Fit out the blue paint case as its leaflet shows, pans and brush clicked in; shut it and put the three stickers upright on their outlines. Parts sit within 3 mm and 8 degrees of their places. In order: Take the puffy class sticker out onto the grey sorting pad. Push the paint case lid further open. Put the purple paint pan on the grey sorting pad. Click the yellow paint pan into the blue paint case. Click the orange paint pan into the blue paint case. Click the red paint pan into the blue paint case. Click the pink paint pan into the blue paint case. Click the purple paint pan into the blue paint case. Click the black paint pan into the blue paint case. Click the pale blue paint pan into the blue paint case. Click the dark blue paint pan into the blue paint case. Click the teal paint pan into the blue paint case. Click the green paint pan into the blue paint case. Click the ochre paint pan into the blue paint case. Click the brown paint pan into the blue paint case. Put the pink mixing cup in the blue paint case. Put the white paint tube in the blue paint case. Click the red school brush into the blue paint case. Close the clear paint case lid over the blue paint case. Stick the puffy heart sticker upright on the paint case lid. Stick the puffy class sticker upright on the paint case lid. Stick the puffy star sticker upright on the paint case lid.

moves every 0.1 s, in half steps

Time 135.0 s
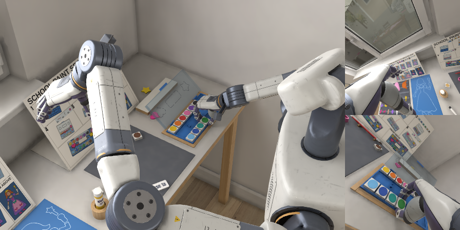C544 R522827579494599513416488554030t515523624i524568626m506568626r490543556l478542551e620745551 L433703456500600500598500480096t515512623i521394624m504394625r487393622l472396602e478689377

Rt500492500i500510499m500510499r500498504l501498503
Rt500496500i500507499m500508499r500499504l500499503
Ri500504500m500504500r500498507l500498505
R500498500498500498500r500499504l500499503
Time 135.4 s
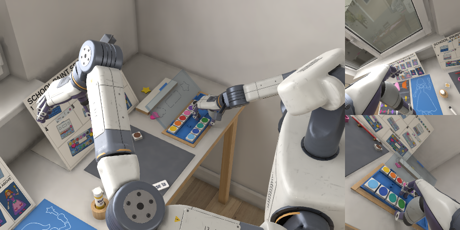C544 R522827579494599513417488554043t514518624i524576625m506576625r490541562l478540555e620745551 L433703456500600500598500480096t515512623i521394624m504394625r487393622l472396602e478689377

R504490501493498495500r500500503
R510482500486496493500r500500502l500500502e494456518
R525484493484496493500r500500502e510462506
R536492488484498493500r500500502e523480493
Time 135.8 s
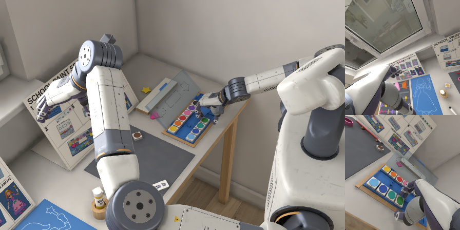C544 R526824577499600503415497553042t514518624i524576625m506576626r490541565l478540558e620738553 L433703456500600500598500480096t515512623i521394624m504394625r487393622l472396602e478689377

R528506490491498496500r500500502l501500501e518498490
R511516495l501500501e507514492
R500522500e499522494
R502526500498500498500l500499501e499522494
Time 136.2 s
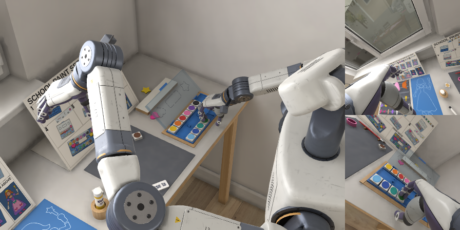C544 R528825577498600501414498552040t514518624i523574625m506573624r490541566l479540559e622740551 L433702455500600500598500480096t515512623i521394624m504394625r487393622l472396602e478689377

R504526499
Rm501503501
Ri501503501
Ri501504501m501504502
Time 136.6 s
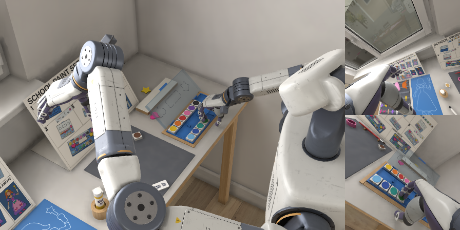C544 R528825577497600501415497552040t514518624i523573625m506573624r490541566l479539560e623742550 L434702455500600500598500480096t515512623i521394624m504394625r487393622l472396602e478689377

R506518499m501505502
R503494497e507504494
R496468493497502495500i501504501m501505502e514514487
R468456474499504496500m500502501e495522495
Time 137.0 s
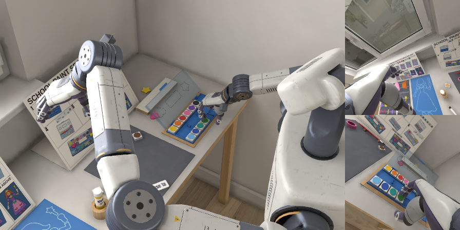C544 R527821575499600500415500553044t514518624i524577626m507578626r490541566l479539560e625744548 L433703456500600500598500480096t515512623i521394624m504394625r487393622l472396602e478689377

R442462451500506498500i500499500m500499499e470520511
R423478437500508500500m499497499e445526520
R416494432500510500500
R416500434500510500500
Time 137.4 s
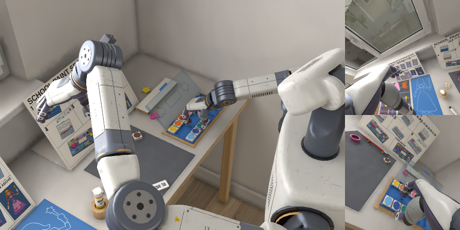C544 R511818562500600500419500558043t514518624i524576626m506575625r490541566l479539560e614750552 L433703456500600500598500480096t515512623i521394624m504394625r487393622l472396602e478688377

R418500434500510500500i500499500
R418498432500510500500
R417498430500510500500
R415500428500510500500
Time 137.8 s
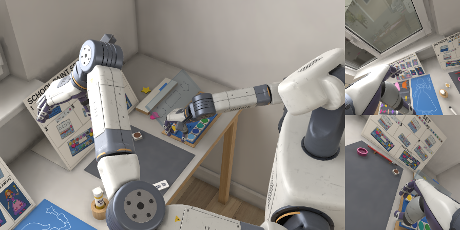C544 R494818548500600500423500564042t514518624i524575626m506575625r490541566l479539560e597764550 L433702456500600500598500480096t515512623i521394624m504394625r487393622l472396602e478688377

R413500429500510500500
R413500429498510500500
R415500430500510502500
R417500430500508502500
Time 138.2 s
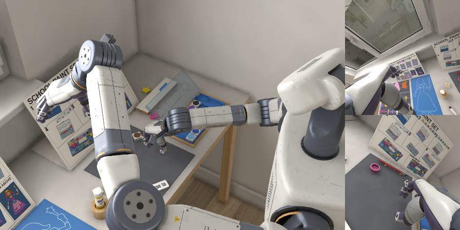C544 R475818533500600500428500570042t514518624i524575626m506575625r490541566l479539560e576779539 L433703456500600500598500480096t515512623i521394624m504394625r487393622l472396602e478688377

R415498428500510500500
R418500432500510500500
R418500432500510500500
R418500432500510500500
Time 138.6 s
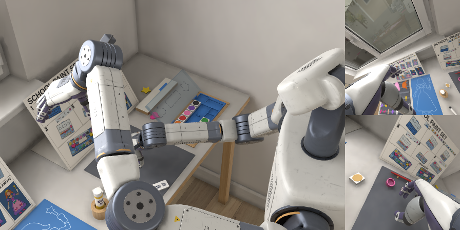C544 R457818518501600500434501575042t514518624i524575626m506575625r490541566l479539560e554785526 L433703456500600500598500480096t515512623i521394624m504394625r487393622l472396602e478688377

R415500430500510502500
R417500430500510502500e412488435
R420500432500510500500
R420502435500510500500
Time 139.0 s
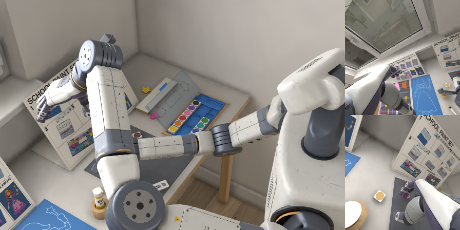C544 R439818503501600500440501580042t514518624i524575626m506575625r490541566l479539560e535783511 L433703456500600500598500480096t515512623i521394624m504394625r487393622l472396602e478688377

R427510438500508502500
R452524459
R477534480500502502500
R493526495
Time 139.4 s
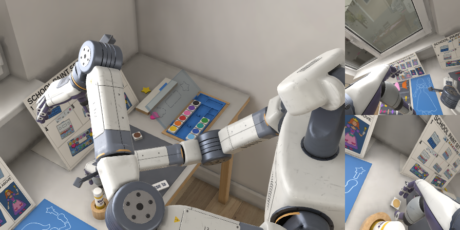C544 R430823496500600500442500582042t514518624i524575626m506575625r490541566l479539560e525780500 L433703456500600500598500480096t515512623i521394624m504394625r487393622l472396602e478688377

hold
R502502500500500500500
hold
R500502500
R498512502
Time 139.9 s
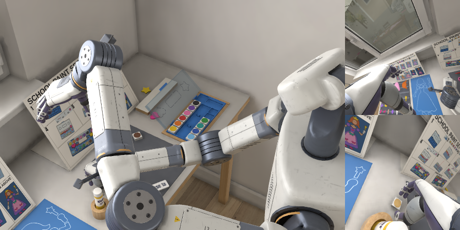C544 R430824496500600500442500582042t514518624i524575626m506575625r490541566l479539560e525780500 L433703456500600500598500480096t515512623i521394624m504394625r487393622l472396602e478688377

R497522503
R498526502
R500522500
R500514500
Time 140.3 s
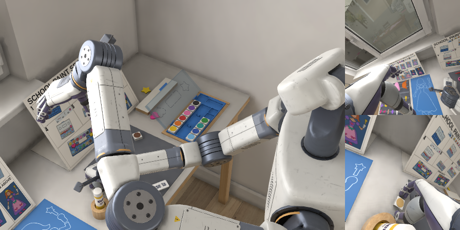C544 R430828496500600500442500582042t514518624i524575626m506575625r490541566l479539560e525780499 L433703456500600500598500480096t515512623i521394624m504394625r487393622l472396602e478689377

hold
hold
hold
Rt501504500i500494500m500495500
hold
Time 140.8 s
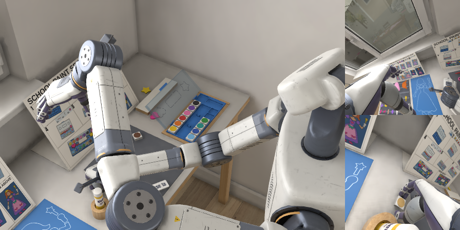C544 R430829496500600500442500582037t515520624i524572626m506573625r490541566l479539560e525780498 L433703456500600500598500480096t515512623i521394624m504394625r487393622l472396602e478689377

Rt500504500i500494500m500495500
Rt500504500i500494500m500495500
Ri500494500m500495500
Rt500504500i500494500m500495500
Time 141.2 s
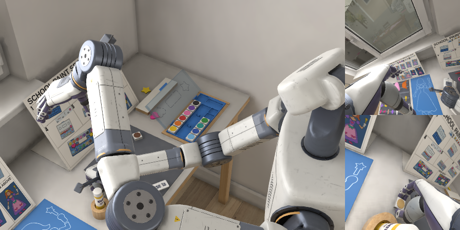C544 R430829496500600500442500582028t515523624i524565626m506567625r490541566l479539560e525780498 L433703456500600500598500480096t515512623i521394624m504394625r487393622l472396602e478689377

Rt500499500i499499500m500495500
Rt500505499i499497499m500498499
Rt501513497i499494498m500496498r500500497l500501498
Rt502521495i499490497m500493497l501500497
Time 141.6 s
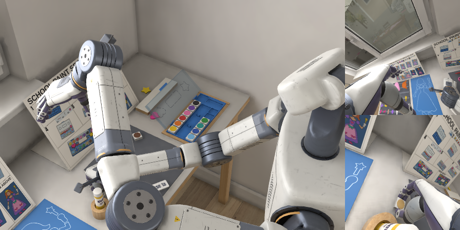C544 R430829496500600500442500582026t515524624i524564626m506565625r490541565l478539558e525780498 L433703456500600500598500480096t515512623i521394624m504394625r487393622l472396602e478689377

R502490502t502521495m500492497r500500497l501501497
R505474505i498489497m500491497r500500497l501501497
R521466520502498500500r500500497
R544472542502494500500m499491496r500500497l500500498
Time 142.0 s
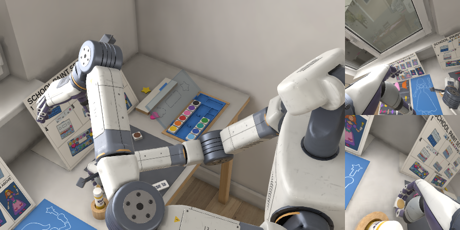C544 R433824499500600501442499581025t515525624i524564626m506565625r490541561l479540555e527781501 L433703455500600500598500480096t515512623i521394624m504394625r487393622l472396602e478689377

R565482562502490500500r500500497l500500498e563522574
R577492573502490500500e577520581
R580498577504490499500r500501497l500501498e583514578
R583498578504490499500e588506575
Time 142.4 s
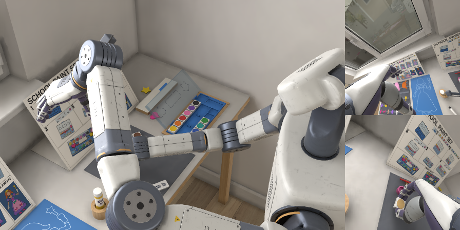C544 R449822515500600504436497577025t515525624i523564626m506565625r490541558l479541552e542785517 L433703456500600500598500480096t515512623i521394624m504394625r487393622l472396602e478689377

R582498576504490499500e590498573
R582498576502490500500t501520494r499501499l500501499
R582498576502490500500
R580498577502490502500
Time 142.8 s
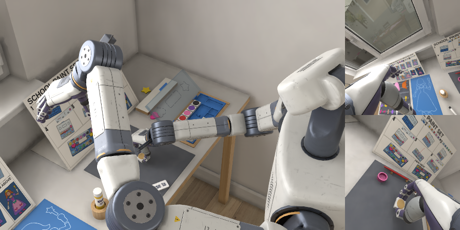C544 R467821531499600506430495571024t515525624i523564626m506565625r490542556l478542551e562784532 L433703456500600500598500480096t515512623i521394624m504394625r487393622l472396602e478689377

R580500577504492501500
R580498577504492499500e594450564
R582498576504490499500
R583498578502490502500
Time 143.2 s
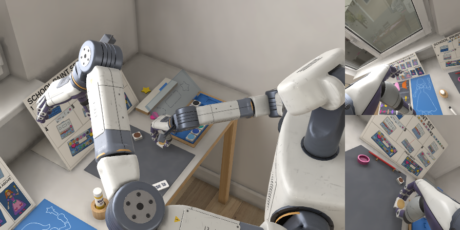C544 R484821547498600509425493566024t515525624i523564626m506565625r490542556l478542551e583773545 L433703456500600500598500480096t515512623i521394624m504394625r487393622l472396602e478689377

R582500576502490502500
R583498578504490499500
R580498575504492499500
R572498568502492502500
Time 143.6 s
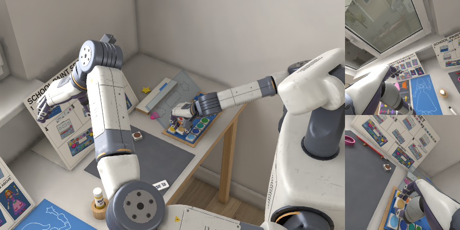C544 R501821563497599511421491561024t515525624i523564626m506565625r490542556l478542551e601754555 L433703456500600500598500480096t515512623i521394624m504394625r487393622l472396602e478689377

R569498563502492502500e555418517
R572498566502492500500e568460491
R577500571502492500500e576488473
R579502573504492499500e575496467
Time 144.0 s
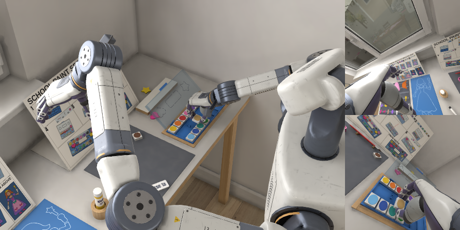C544 R517820578495599512417490555024t515525624i523564626m506565625r490542556l478542551e614744554 L433703456500600500598500480096t515512623i521394624m504394625r487393622l472396602e478689377

R572504568504492501500e562502466
R556514551504494501500e543514470
R533520532e521512483
R516516515e507506494
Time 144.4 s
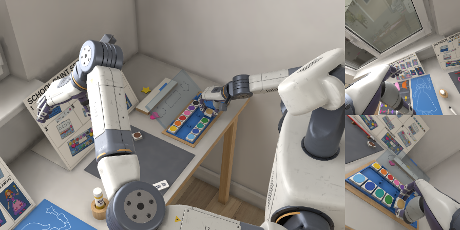C544 R527823587494599514415488552024t515525624i523564626m506565625r490542556l478542551e624745549 L433703456500600500598500480096t515512623i521394624m504394625r487393622l472396602e478689377

Re502502498
hold
R500500498500500500500
hold
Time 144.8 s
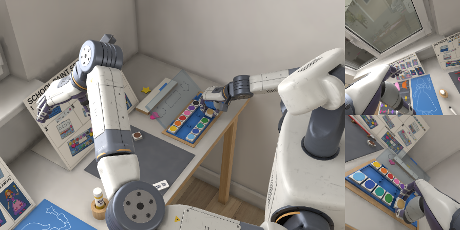C544 R527823587494599514415488552024t515525624i523564626m506565625r490542556l478542551e624745548 L433703456500600500598500480096t515512623i521394624m504394625r487393622l472396602e478688377

R498508498498504502500
R496514499497510503500
R496516499
R498512498
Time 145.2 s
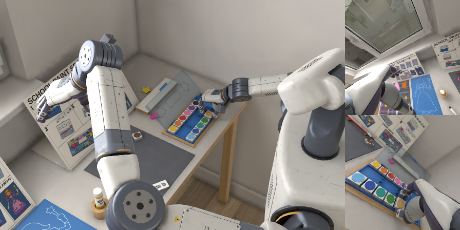C544 R526826587494599513418488556024t515525624i523564626m506565625r490542556l478542551e623749547 L433703456500600500598500480096t515512623i521394624m504394625r487393622l472396602e478688377

R500508498
R500504498
R502502498
R501502496
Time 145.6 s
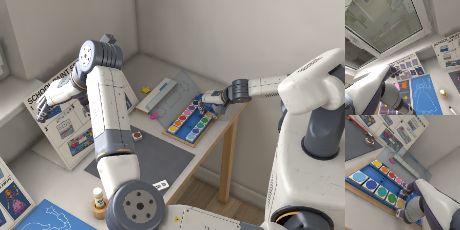C544 R527827587494599513418488556024t514525624i523564626m506565625r490542556l478542551e623749547 L433703456500600500598500480096t515512623i521394624m504394625r487393622l472396602e478688377

hold
hold
R502500498
hold
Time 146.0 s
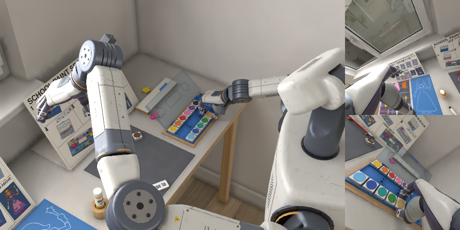C544 R527827586494599513418487556024t514525624i523564626m506566625r490542556l478542551e623750547 L433703456500600500598500480096t515512623i521394624m504394625r487393622l472396602e478688377

Rt502515496i499491497m500493498r500501499
Rt501505499i500497499m500497499r500501500
Rt500499500i500501500m500501500r500499500
Rt500497500i500503500m500503500r500499500
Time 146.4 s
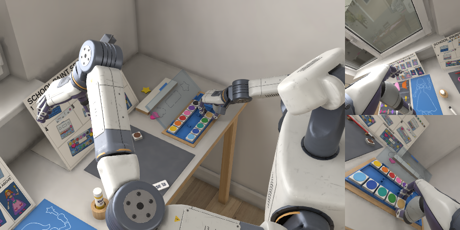C544 R527827586494599513418487556028t514524624i524566626m506567625r490542556l478542551e623750547 L433703456500600500598500480096t515512623i521394624m504394625r487393622l472396602e478688377

Rt500495500i500505500m500505500
Rt501492500i500511499m500508500r500499504l501498502
Rt501496501i500508500l501497503
Ri500504500m501503500r500499507l500498506
